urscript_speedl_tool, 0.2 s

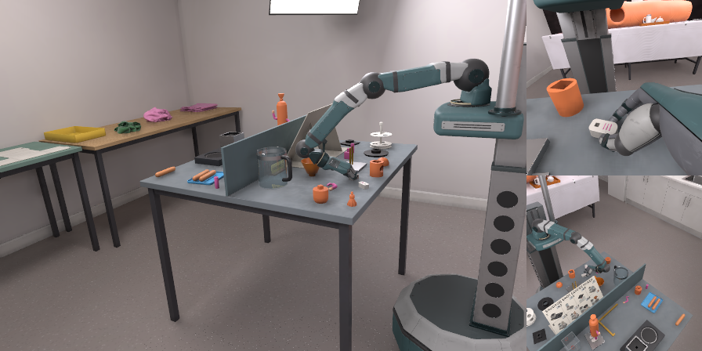R 338 520 1509, 57 70 43, 61 0 -79, 9, tips 15 29 124, 15 62 125, 6 44 72. Base. Camera 536, -2 31 95, 100 7 0

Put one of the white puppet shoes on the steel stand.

speedl(in_tool([0.000, 0.000, 0.000, 0.00, 0.00, 0.00]), a=5)
rq_move(255)
set_thumb([0.000, 0.009, -0.003])
set_index([0.000, -0.006, -0.001])
set_middle([0.000, 0.001, -0.017])
set_base([0.000, 0.000, 0.00])
